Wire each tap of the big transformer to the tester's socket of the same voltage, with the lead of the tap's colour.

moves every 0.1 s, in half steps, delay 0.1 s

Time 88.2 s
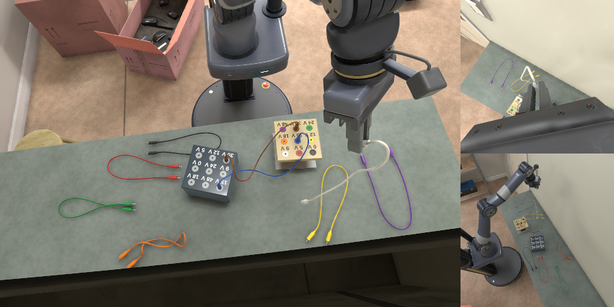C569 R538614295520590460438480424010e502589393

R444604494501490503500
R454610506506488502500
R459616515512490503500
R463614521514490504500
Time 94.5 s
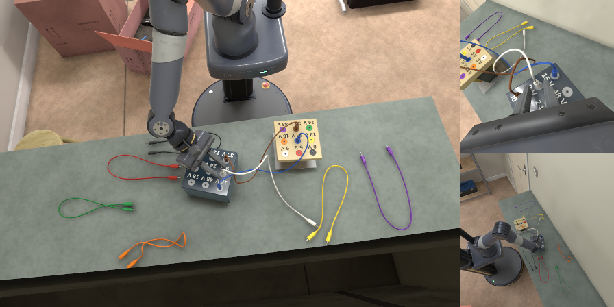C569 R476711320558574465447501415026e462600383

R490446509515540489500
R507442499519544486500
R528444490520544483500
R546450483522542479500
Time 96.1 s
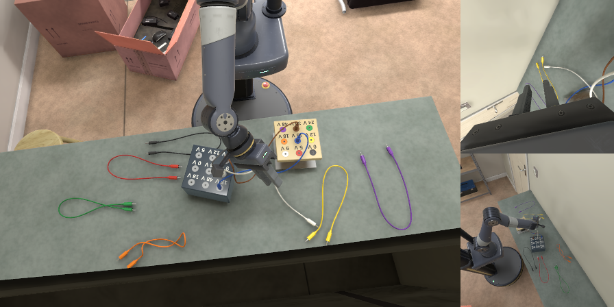C569 R516690302555571456439570536026e485591390

R551522476530536476500
R548528479532536477500
R540532482530534476500
R536536483530536476500
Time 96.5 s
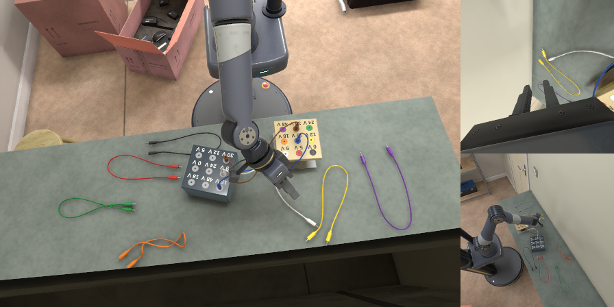C569 R527696297556571458466567566026e490595383

R533540484531538478500
R527542488533538479500
R522542490532536481500
R517546490532538481500
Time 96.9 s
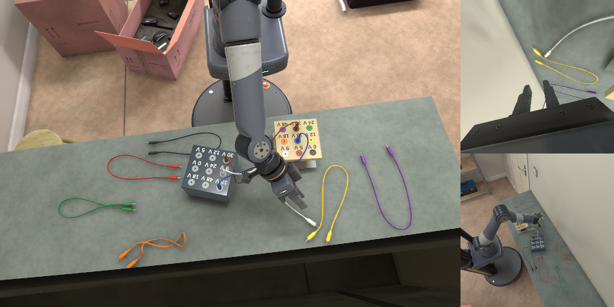C569 R534705293556572459497551586026e494602376

R517548492530538480500
R517548492530538480500
R515546491529540482500
R514546493529540482500
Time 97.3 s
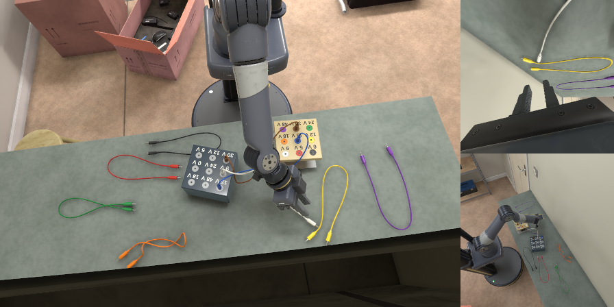C569 R538716291555574461529527592026e497609369

R514548493529538484500
R513550495526532485500
R509548495520526489500
R503542497513516495500
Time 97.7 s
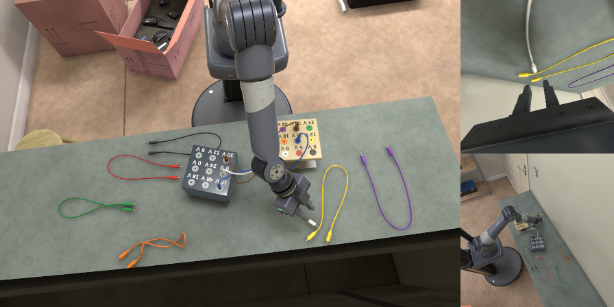C569 R541727289553576462555503583026e500616364

R502528501505506498500
hold
hold
hold
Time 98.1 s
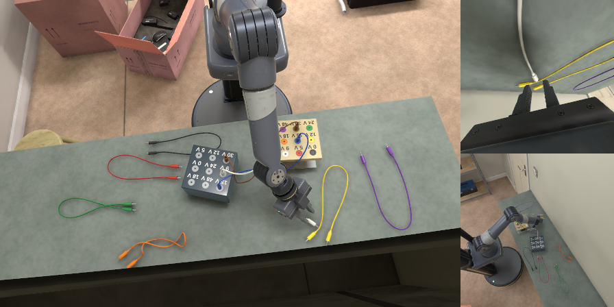C569 R542733288552577463559499581026e501621361

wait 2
R506510496
R513520490
R514528488
R510528491500500500500
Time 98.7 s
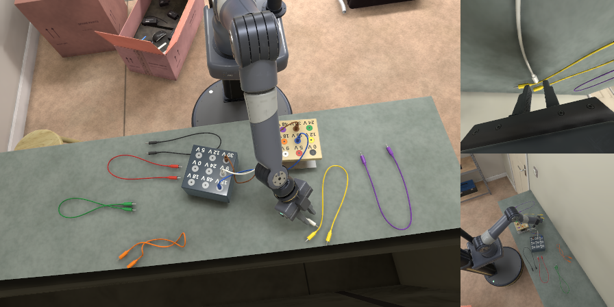C569 R543735287552577463559499581026e502624359

R506526496
R500518500
R497508501
hold
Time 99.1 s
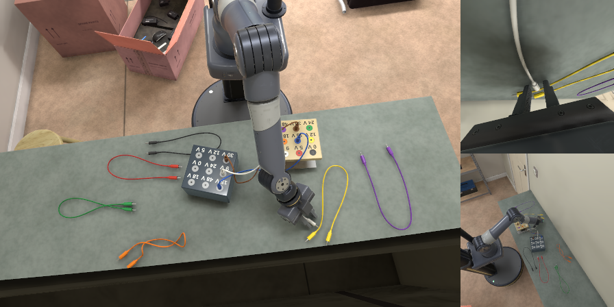C569 R545741286552577463559499581026e504629357

hold
R499502502500500500474
hold
hold
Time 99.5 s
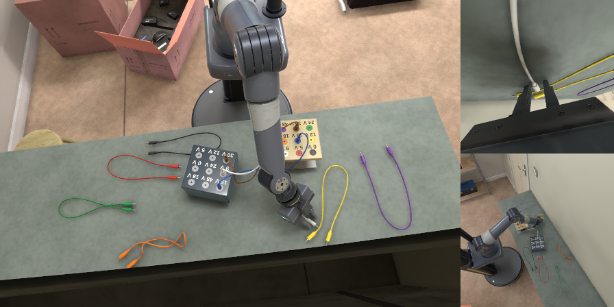C569 R545741286553576463559499581022e504629357

hold
hold
hold
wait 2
R499482502501498498500
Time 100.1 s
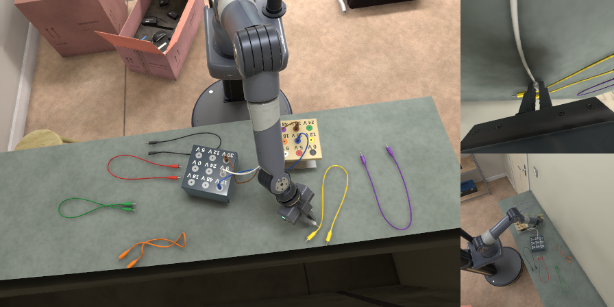C569 R545741286553576463559499581010e504629357

R498460506503494497500
R493446517512486492500
R489446530524476489500
R486450542533470494500
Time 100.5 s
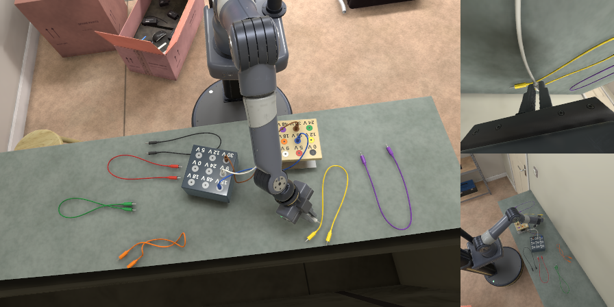C569 R544733288558576472552491585010e501625359

R484456548537468505500
R483460549539468516500
R483466545535470526500
R484468543531474535500
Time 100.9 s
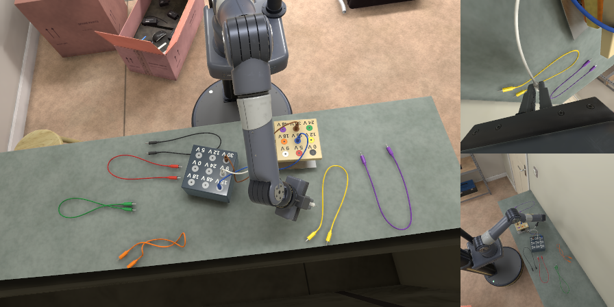C569 R541723298555583507534470589010e498623359

R485470541526480541500
R486472538521484544500
R487472536517488546500
R488472534514492549500
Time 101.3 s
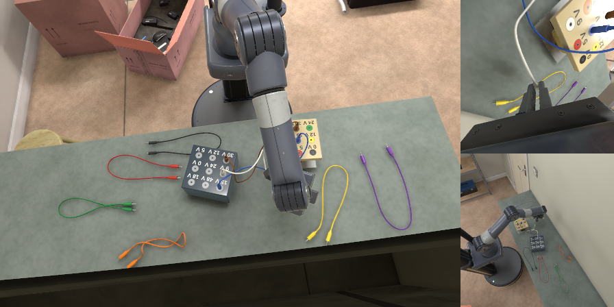C569 R537717306525592529532464588010e504623360

R486472533510494552500
R484470537507496551500
R482466542504498552500
R480460548501498553500
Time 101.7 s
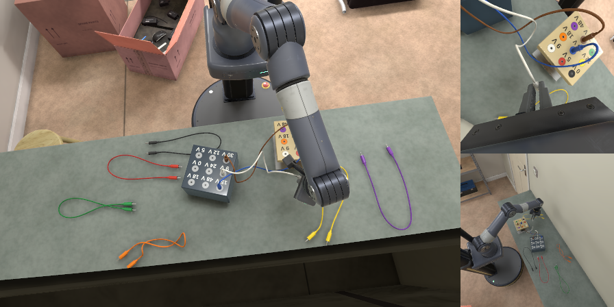C569 R534711313487592536542472586010e514622363

R477454555500498552500
R470444565498498551500
R467442573498496551500
R473480563503494545500
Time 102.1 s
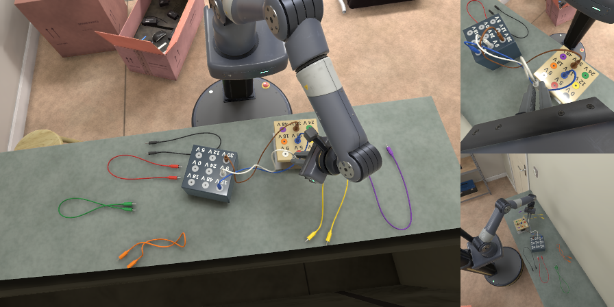C569 R529700326452581534548491587010e521616371

R481522544506496537500
R488540523507498525500
R494536508506500511500
R497520503503500503500
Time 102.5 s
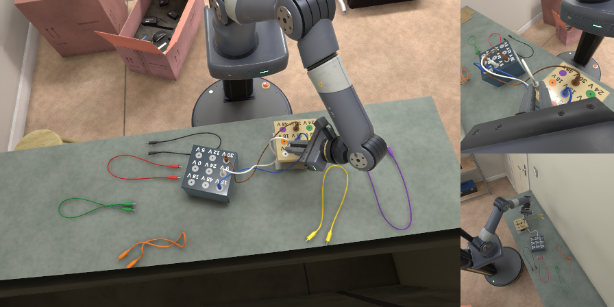C569 R526704334433565535546499589010e527618373

R498506504
hold
hold
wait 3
R495498502
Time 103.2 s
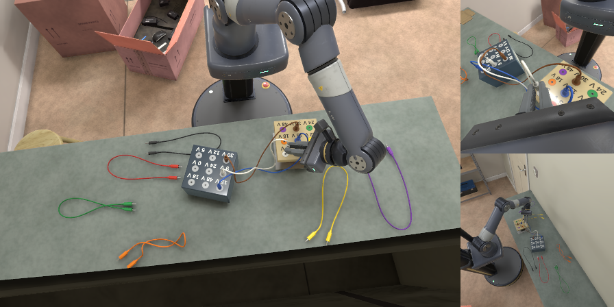C569 R526706334433565536546499589010e528620372

hold
hold
hold
R497508501
